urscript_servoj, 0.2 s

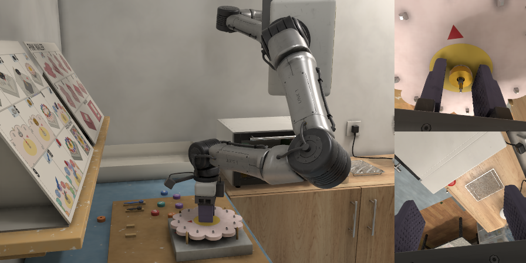R joints 108 31 72 121 72 89 26, 48 -622 488, 0 0 -100, 0 -100 0, 94. L joints -28 48 -9 129 35 -85 42, 226 346 89, 0 0 -100, 14 -99 0, 33. Torso joints 493. Base. Camera -22 1325 542, 26 -94 -21, -96 -27 -1
servoj([1.8879, 0.5414, 1.2544, 2.1051, 1.2637, 1.5582, 0.4539]) # right
rq_move(0) # right
servoj([-0.4957, 0.8388, -0.1603, 2.2495, 0.6104, -1.4913, 0.7244]) # left
rq_move(164) # left
set_torso([0.493])
set_base([0.000, 0.000, 0.0000])

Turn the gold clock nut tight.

servoj([-0.5202, 0.6910, -0.0500, 2.2515, 0.5567, -1.5820, 1.0483]) # left
